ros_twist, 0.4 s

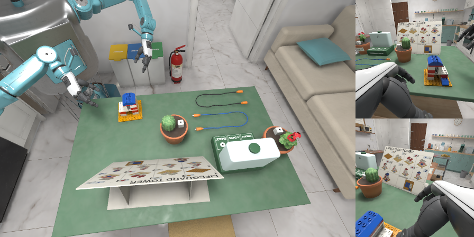R 491 5 183, 34 48 -81, 84 -55 3, 53, tips 16 1 125, 15 93 125, 6 44 74. L 409 301 134, -11 -61 -79, -98 17 0, 53, tips 16 -1 124, 16 -93 125, 6 -44 74. Base. Camera 1071 -59 756, -37 37 -85, 70 72 1

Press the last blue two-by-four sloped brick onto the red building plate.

finished: true
